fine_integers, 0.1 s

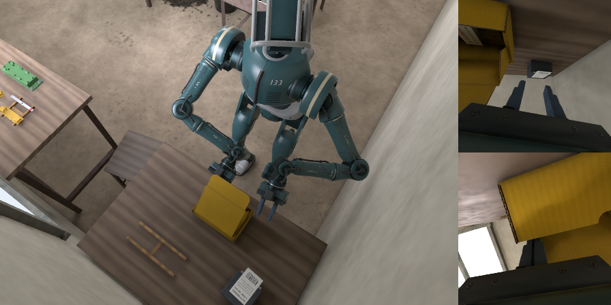R 524 7 894, 98 -4 -20, 5 100 5, 2. L 502 268 983, 78 15 -60, -4 98 19, 38. Base. Camera 830 361 2227, -34 -26 -90, -56 83 -2
52436,742,89450,796,17700,29,213,50161,26845,98348,559,22278,2319,3772,0,0,0

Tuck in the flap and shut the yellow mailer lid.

52427,690,89358,850,17767,22,0,52747,27305,102785,2766,23658,3505,4073,-5,0,1
